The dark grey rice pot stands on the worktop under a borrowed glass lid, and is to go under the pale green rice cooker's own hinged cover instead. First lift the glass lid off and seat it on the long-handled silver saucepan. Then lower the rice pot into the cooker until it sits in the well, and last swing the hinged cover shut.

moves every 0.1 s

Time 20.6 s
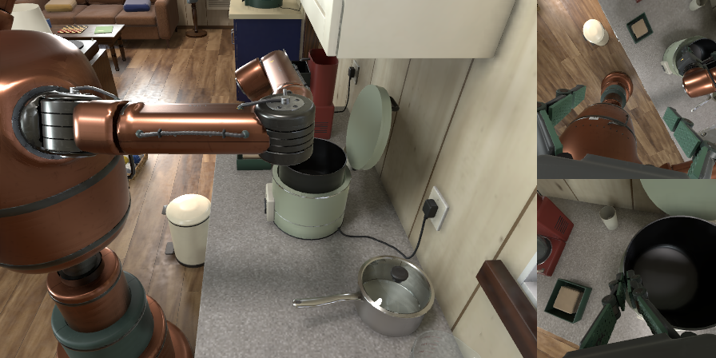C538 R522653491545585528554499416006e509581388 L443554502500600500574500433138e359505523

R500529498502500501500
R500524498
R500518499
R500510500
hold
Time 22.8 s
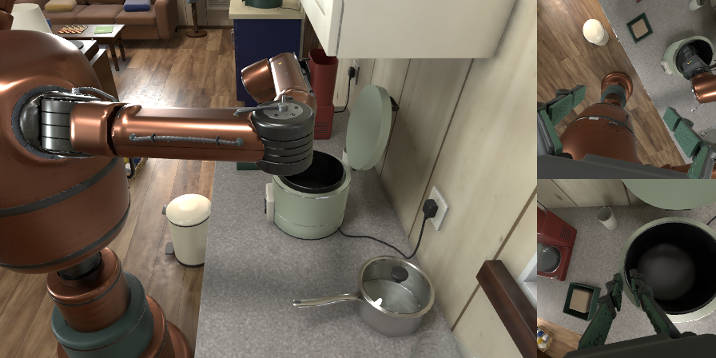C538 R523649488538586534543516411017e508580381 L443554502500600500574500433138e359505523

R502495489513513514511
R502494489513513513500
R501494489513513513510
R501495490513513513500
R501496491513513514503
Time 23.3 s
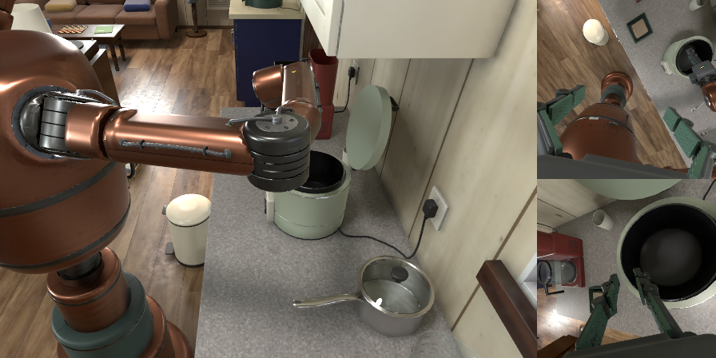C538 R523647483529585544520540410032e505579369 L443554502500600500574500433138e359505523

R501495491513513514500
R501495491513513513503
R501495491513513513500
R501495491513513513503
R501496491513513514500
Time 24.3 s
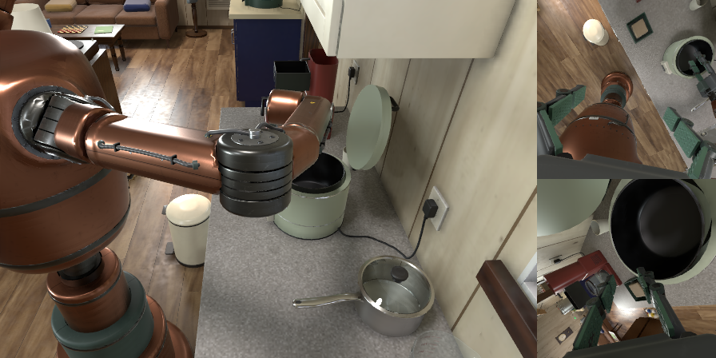C538 R524643476519573566467568434045e497575350 L443554502500600500574500433138e359505523

R501495492514513513500
R501495491513513513500
R501495491513513513500
R501495492513513513505
R501495492513513513500
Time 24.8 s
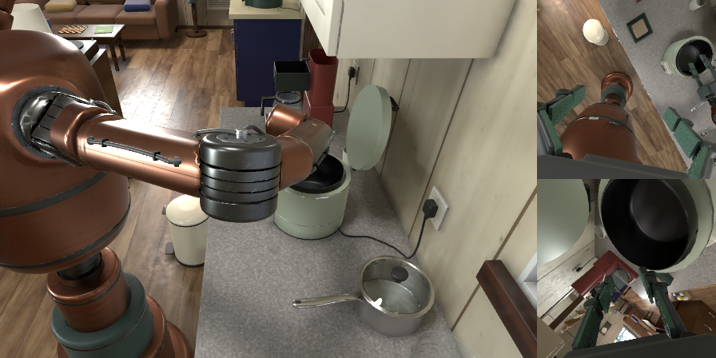C538 R525641472520563575443570457051e492572343 L443554502500600500574500433138e359505523

R501495492513513514504
R501495491513513513500
R500496492513513513500
R501496492512512511500
R501497493511511511505
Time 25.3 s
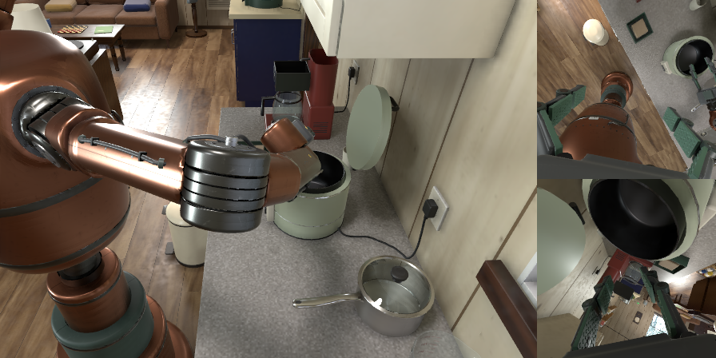C538 R525639468523553582424563481055e488571337 L443554502500600500574500433138e359505523

R502497492511511511500
R502496491512512512505
R502495490513513512500
R502494489513514513503
R504494488513514513500
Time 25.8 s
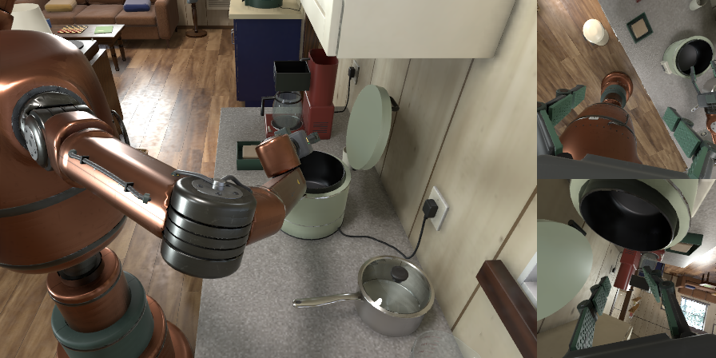C538 R527638464530543585413549506065e483581329 L443554502500600500574500433138e359505523

R506493486513514513500
R514492482513513513500
R522489477513513513503
R535486471513513513500
R544484467513513512500
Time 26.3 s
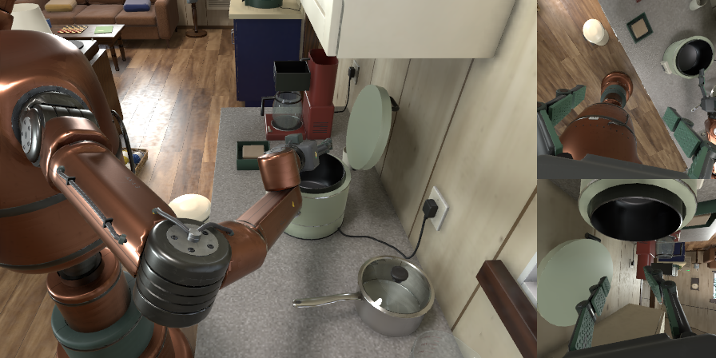C538 R535633455539534586409528531068e475592321 L443554502500600500574500433138e359505523

R551483464512513511500
R555483463511512510500
R556482463510511510500
R557482463510510510500e496508498
R554483465509510509500e500505501
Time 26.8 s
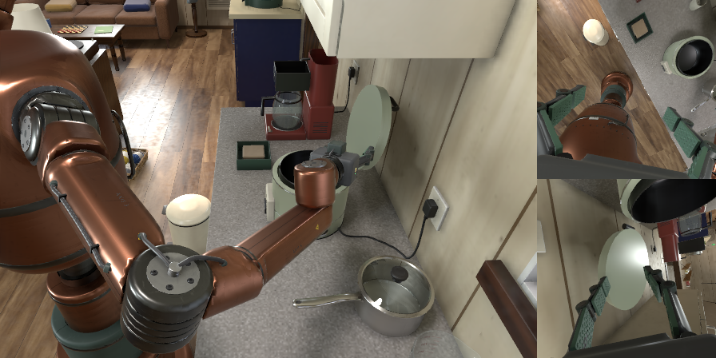C538 R558626439548527584412508548068e470601317 L443554502500600500574500433138e359505523

R550484468509509508500e502502502
R540487474507508506500e503502503
R529490481505506505500e502501502
R516494489e501500501
R507497495501502501500e500500500
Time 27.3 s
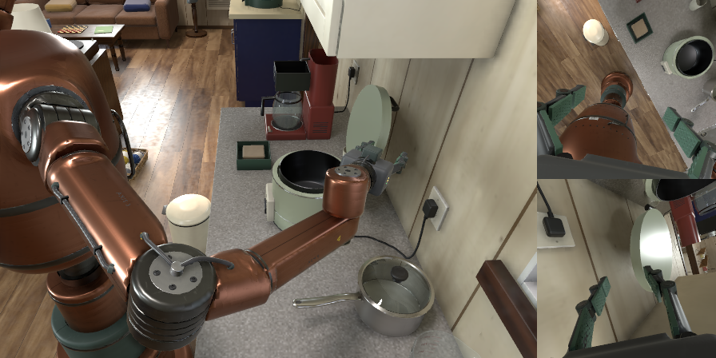C538 R572622430553524581417497555068e471601318 L443554502500600500574500433138e359505523

hold
hold
hold
hold
hold
R501502509
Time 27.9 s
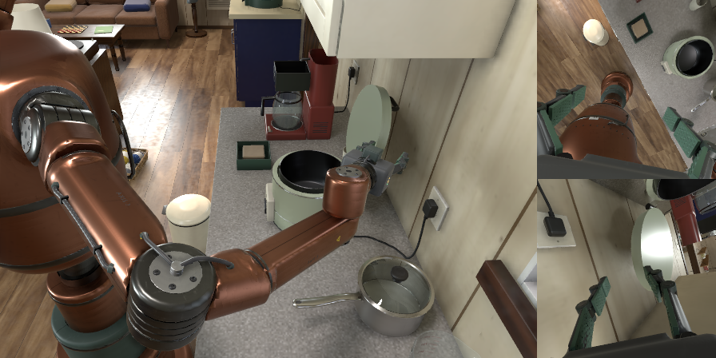C538 R572622430553524581417496556068e471601318 L443554502500600500574500433138e359505523

R502504519
R503506533
R503507541
R502507543
R501507540
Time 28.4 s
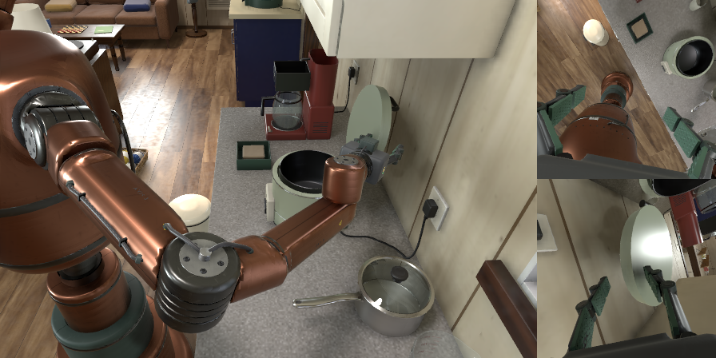C538 R574624444553524581417497556068e478603325 L443554502500600500574500433138e359505523

R498505532499500499500
R496502524499500497500
R493499514497499495500
R491496506497499493500
R489495501495498492500
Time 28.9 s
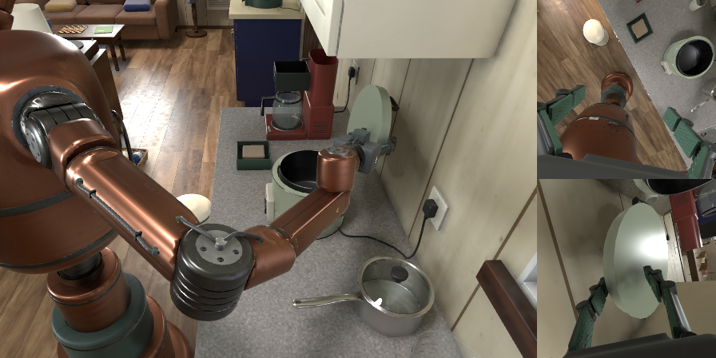C538 R572625452554523581417503555068e482604330 L443554502500600500574500433138e359505523

R488495499495498491500
R487494499494498489500
R485493500494498488500
R483493500493498487500
R480492500493497486500
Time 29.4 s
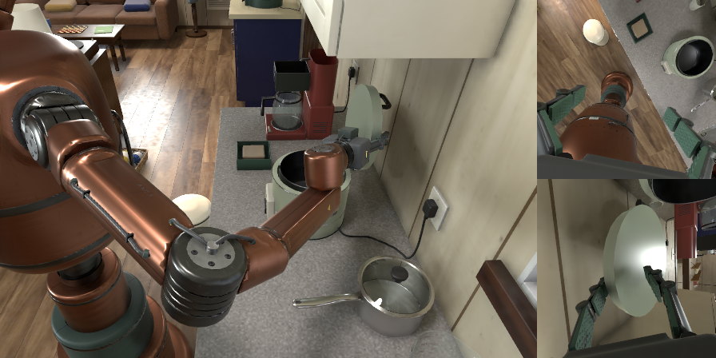C538 R566623451556522580417522552068e480602327 L443554502500600500574500433138e359505523

R479494500492497485500
R478495500492497484500
R477496500492497484500
R477497500492497484500
R476498500492498484500
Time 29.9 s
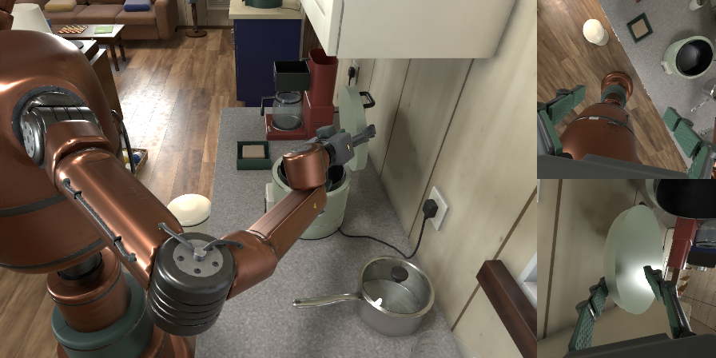C538 R557621451557519580423546544068e476601323 L443554502500600500574500433138e359505523

R475500500491498484500
R475502500491498485500
R474503500491498485500
R474505500492498485500e493497493
R473506500492499484500e494500495
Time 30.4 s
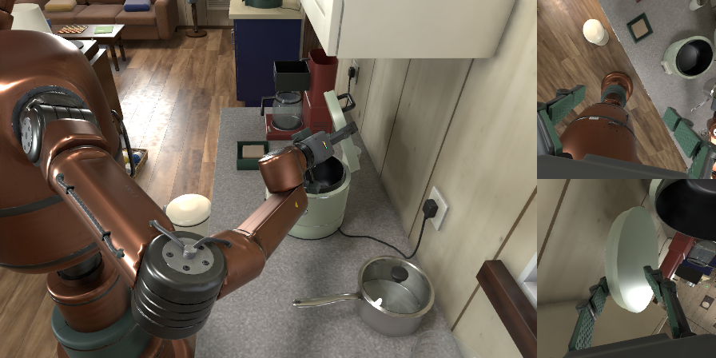C538 R547622451559516579435567535068e474597320 L443554502500600500574500433138e359505523

R474508500492499484500e494500494
R474510500492499484500
R474513501491499485500
R473515501491499485500
R473517501491499485500
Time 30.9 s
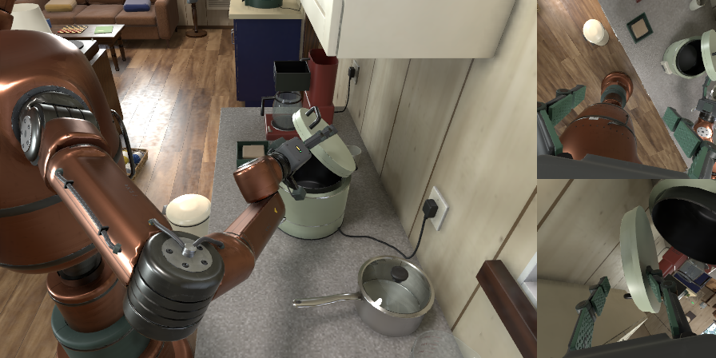C538 R536627451562512578452584525068e473596319 L443554502500600500574500433138e359505523

R473519499491499485500
R472520496491499485500
R470521492491500485500
R471524492492500485500
R473527493492500485500
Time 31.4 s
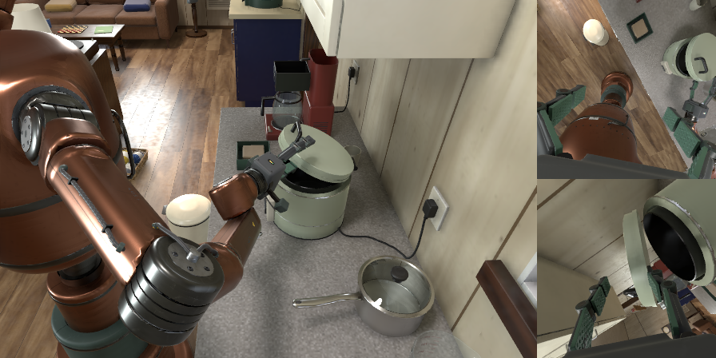C538 R524637449564508577472595513068e472598318 L443554502500600500574500433138e359505523

R477530496492500485500
R481531498491500486500
R485529500492500488500
R489525500494500490500
R492521500495500492500
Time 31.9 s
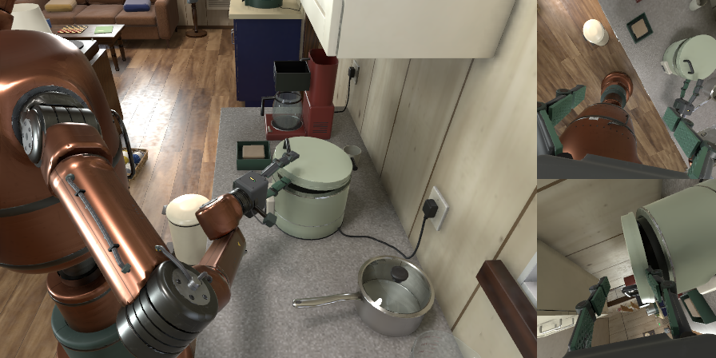C538 R517649449565504575491600502068e469610319 L443554502500600500574500433138e359505523

R494517499496500494500
R492513495497500496500
R488507489498500497500
R482501481
R477493474
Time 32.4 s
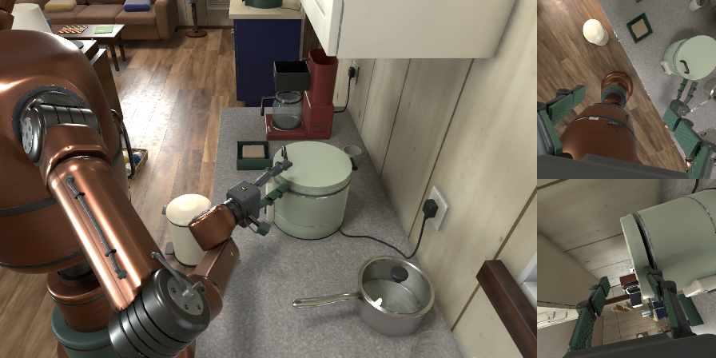C538 R513653445566503575496600499068e466613318 L443554502500600500574500433138e359505523

R473484469
R473479468
R476479474
R481483481
R489489489
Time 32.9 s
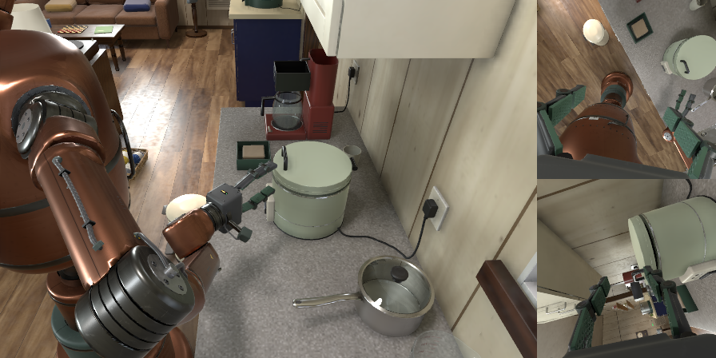C538 R502645434566504575496600498068e464595312 L443554502500600500574500433138e359505523

hold
hold
hold
hold
hold
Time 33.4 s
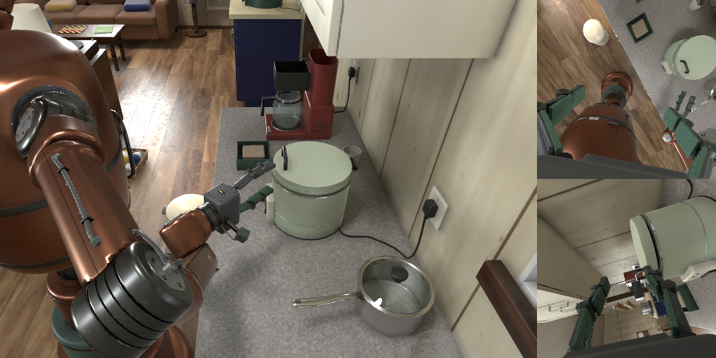C538 R502644433566504575496600499068e463593311 L443554502500600500574500433138e359505523

hold
hold
hold
hold
hold
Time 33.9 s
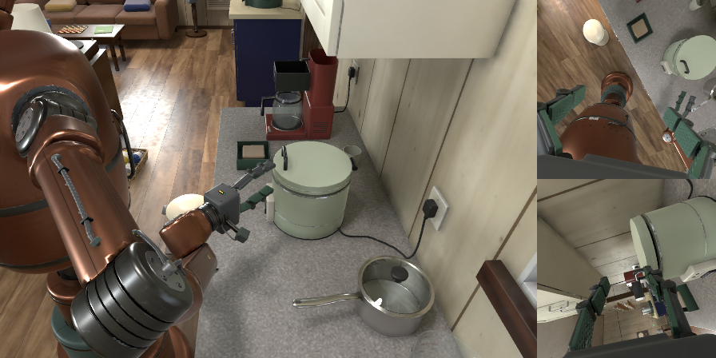C538 R502644433566504575496600499068e463593311 L443554502500600500574500433138e359505523

hold
